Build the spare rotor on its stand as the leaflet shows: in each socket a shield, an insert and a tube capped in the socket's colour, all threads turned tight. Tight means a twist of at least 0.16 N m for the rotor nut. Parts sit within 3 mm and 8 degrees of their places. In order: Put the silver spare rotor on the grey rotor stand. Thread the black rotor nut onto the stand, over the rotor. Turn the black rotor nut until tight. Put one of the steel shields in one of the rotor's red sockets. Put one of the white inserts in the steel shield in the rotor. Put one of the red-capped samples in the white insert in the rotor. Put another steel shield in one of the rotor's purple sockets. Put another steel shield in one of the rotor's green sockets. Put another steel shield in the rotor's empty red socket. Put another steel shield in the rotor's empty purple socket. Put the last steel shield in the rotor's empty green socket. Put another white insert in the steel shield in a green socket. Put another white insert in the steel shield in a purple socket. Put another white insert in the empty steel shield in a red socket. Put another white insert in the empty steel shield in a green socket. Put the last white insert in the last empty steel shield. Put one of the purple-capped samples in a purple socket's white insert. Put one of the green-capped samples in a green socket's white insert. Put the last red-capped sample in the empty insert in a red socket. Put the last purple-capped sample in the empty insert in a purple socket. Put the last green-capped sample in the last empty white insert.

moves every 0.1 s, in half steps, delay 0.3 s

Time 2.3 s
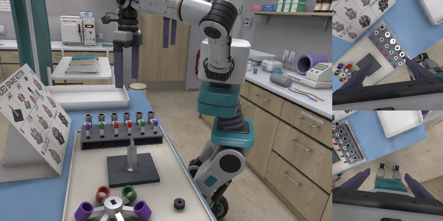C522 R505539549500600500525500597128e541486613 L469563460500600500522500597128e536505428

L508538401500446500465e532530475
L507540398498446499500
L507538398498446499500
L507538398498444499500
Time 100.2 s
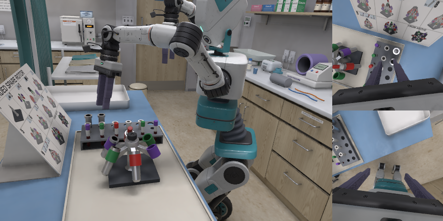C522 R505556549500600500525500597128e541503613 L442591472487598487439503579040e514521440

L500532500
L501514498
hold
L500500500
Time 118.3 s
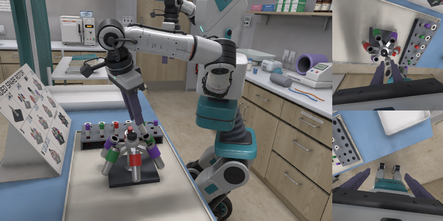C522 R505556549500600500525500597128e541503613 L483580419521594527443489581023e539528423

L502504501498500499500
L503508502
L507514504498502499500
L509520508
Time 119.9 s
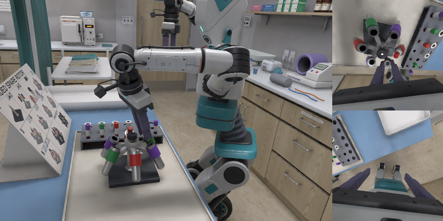C522 R505556549500600500525500597128e541503613 L489595426522594526443491582023e548533419

hold
hold
hold
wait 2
L500498500
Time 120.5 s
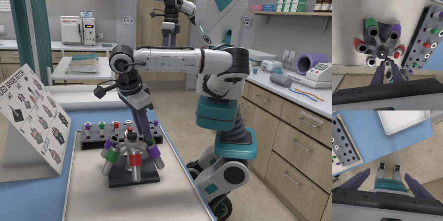C522 R505556549500600500525500597128e541503613 L489595426523594526443491582031e548533419

L493482500499502502500e494490506
L483468504498506503500e487486509
L475476532496516507500
L469496564493524512500
L467504579492530516500
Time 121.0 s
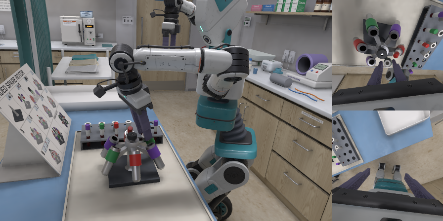C522 R505556549500600500525500597128e541503613 L487591426522594525445491583034e547531420

L469504580492530516500
L467506579492530516500e479488511
L466506580492530516500e474484515
L466504580492530516500e473482516
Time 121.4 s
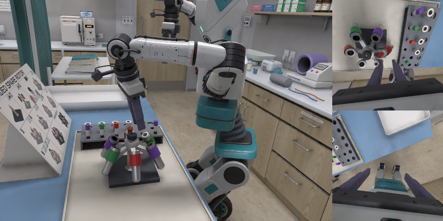C522 R505556549500600500525500597128e541503613 L481591439517597516462492592034e544530422

L466506580495530516500e468480520
L466512576495530516500
L472522567493528515500
L482536543495520511500
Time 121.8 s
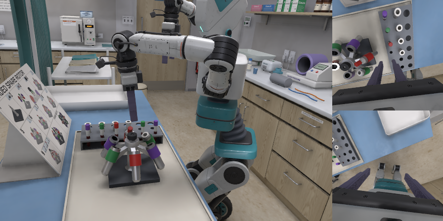C522 R505556549500600500525500597128e541503613 L474592457509599506485496599034e537525426

L490546520498510506500
L495546504501504503500
L497538501
L500520500
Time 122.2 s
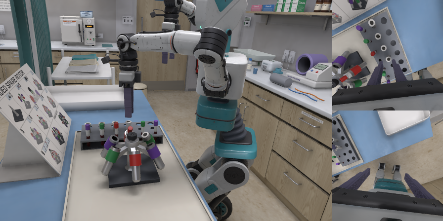C522 R505556549500600500525500597128e541503613 L469599469501600500504500600034e532523429

L500506500
L500500500
hold
L500500500500500500466
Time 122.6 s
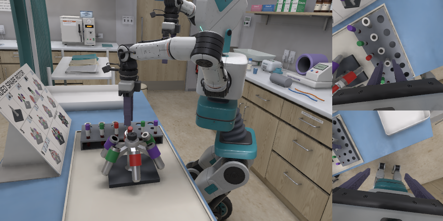C522 R505556549500600500525500597128e541503613 L469605469500600500504500600034e531525428

hold
hold
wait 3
L500496500
L500476500
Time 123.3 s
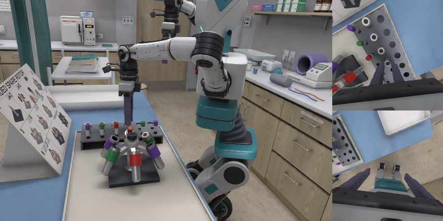C522 R505556549500600500525500597128e541503613 L469605469500600500504500600023e531525428

L500450500
L501422498
L502402494
L507402474498504492500
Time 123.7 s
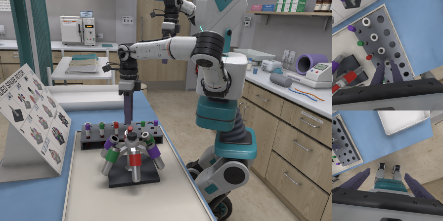C522 R505556549500600500525500597128e541503613 L469599469500600500504500600022e532523429

L516418449498506485500
L523448422496508476500
L530474400494510472500e496498502
L532488390493512470500e495490511
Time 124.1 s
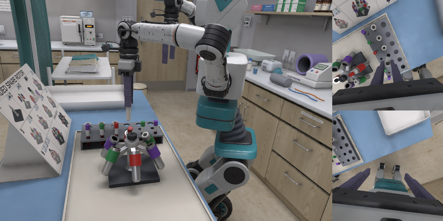C522 R505556549500600500525500597128e541503613 L471579463505600500507500600022e535519431

L532492390493512470500e492482521
L532494390493512470500e483484520
L532494390492512471500e477488518
L528502395492512471500e470494517
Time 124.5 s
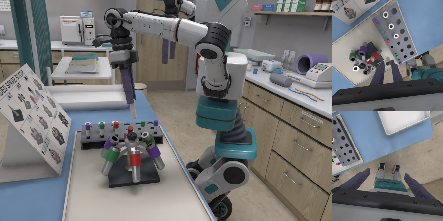C522 R505556549500600500525500597128e541504613 L476574444523597497514500599022e534518433

L525514407493510474500e466504512
L519530436496508481500e473504509
L511538464496506488500e482500510
L505524484e491498506
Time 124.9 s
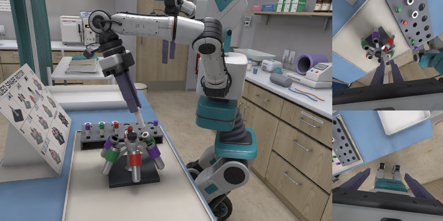C522 R505556549500600500525500597128e541503613 L483574421542590491522500598022e528517436

L502508497498500499500
L500502500
hold
hold
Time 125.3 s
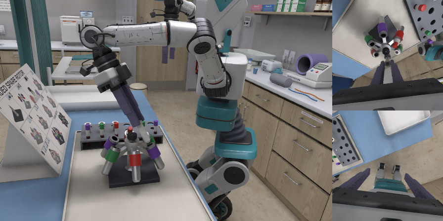C522 R505556549500600500525500597128e541503613 L485580414549586487525500597022e526517437

hold
L503504499
L506510499501500498500
L507516497
L509520496
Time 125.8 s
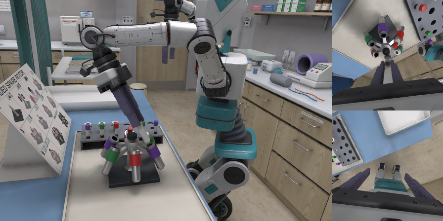C522 R505556549500600500525500597128e541503613 L485580414549586487525500597022e526517437

L517528496
L523538493
L526544493
L525544494e520506487
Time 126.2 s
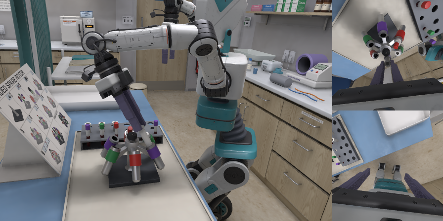C522 R505556549500600500525500597128e541503613 L488586413549586488525500597022e528519434

L519534496
L514522497
hold
hold
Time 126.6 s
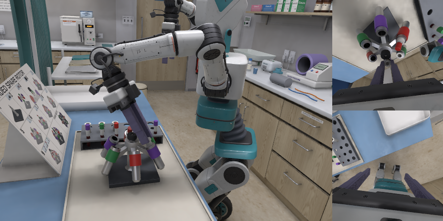C522 R505556549500600500525500597128e541503613 L492594412549586488525499597022e532520431

L500502500
hold
L500502500500500500512
hold
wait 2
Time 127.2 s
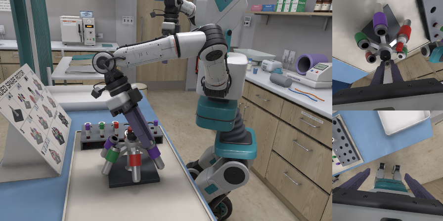C522 R505556549500600500525500597128e541503613 L493595412549586488525500597022e533521431

L500496500
L497476501
L491454506502502501500
L475444525504510505500
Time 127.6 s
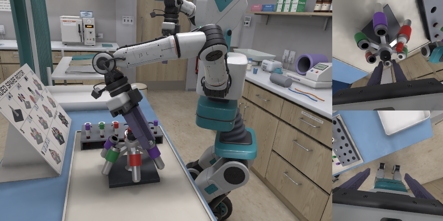C522 R505556549500600500525500597128e541503613 L493595412549586488525500597034e533521431

L462446545508518510500
L456470559510524514500
L454496566512528515500e496490510
L455512568514530516500e496494507
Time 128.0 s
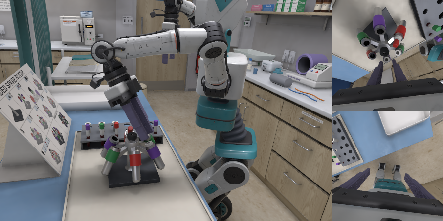C522 R505556549500600500525500597128e541503613 L489585416546588487530498595034e532517433

L454518570514530516500
L452520572514530516500
L452518572514530516500
L454518570515528517500
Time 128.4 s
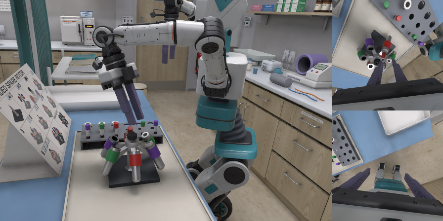C522 R505556549500600500525500597128e541503613 L479584430533593487550495586034e531516435

L454518570515528517500
L452518572515530517500
L454518573514530518500e483504504
L456522569513530517500e486504503
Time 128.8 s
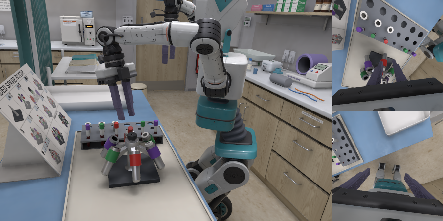C522 R505556549500600500525500597128e541503613 L468589448518598491571494570034e528518435

L462528561511528516500e484510499
L473542540509520513500e489518491
L486550519506514509500e495520485
L494548506
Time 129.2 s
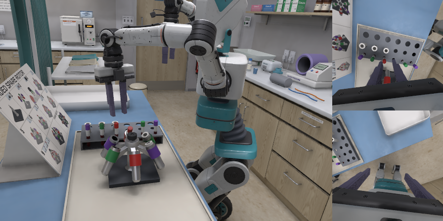C522 R505556549500600500525500597128e541503613 L459593462506600497584497554034e524519436

L497538501
L500522500
hold
hold
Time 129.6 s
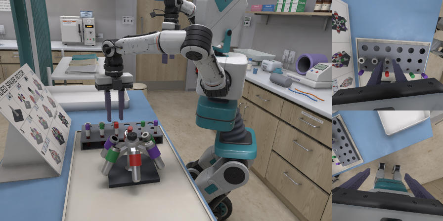C522 R505556549500600500525500597128e541503613 L456604466501600500589500546034e522522434

hold
hold
L500500500500500500466
hold
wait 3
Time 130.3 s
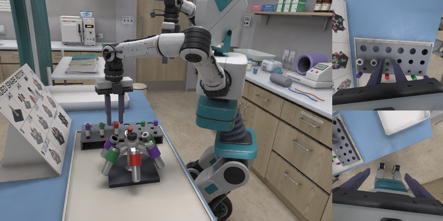C522 R505556549500600500525500597128e541503613 L456605466500600500589500546034e523523434

hold
L500488500
L500466500
L500438500
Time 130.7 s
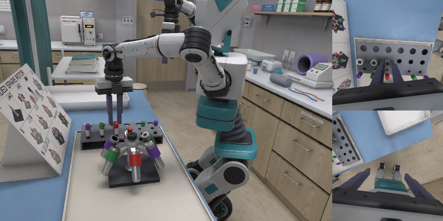C522 R505556549500600500525500597128e541503613 L456604466500600500589500546022e523523434

L501414498
L504402490498500499500
L509402478494502498500e518468521
L520416456487506494500
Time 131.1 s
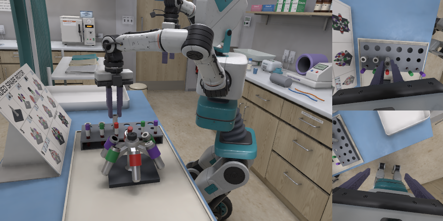C522 R505556549500600500525500597128e541503613 L456592466500600500589500546022e525520435

L532436430481508493500
L540462410478508491500
L545482398474510488500
L545492394471510489500e532502487
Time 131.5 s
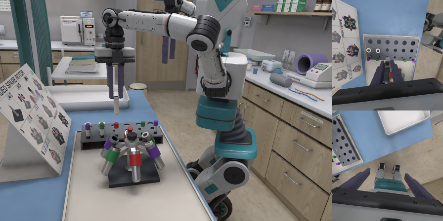C522 R505556549500600500525500597128e541503613 L462572453503599490591502542022e530515437

L547494395471510489500e535502486
L546496397471512489500
L543498397472512487500
L538512410476510490500e532502490
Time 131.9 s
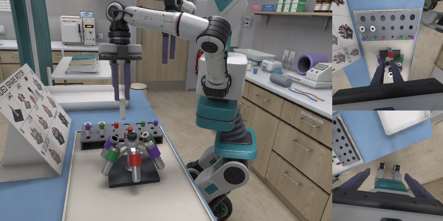C522 R505556549500600500525500597128e541504613 L471570434509596473593502536022e537516433

L529534431479508492500e529494499
L521544452484504495500e520500498
L511546471490502496500e508508491
L504534486497502498500e504508490
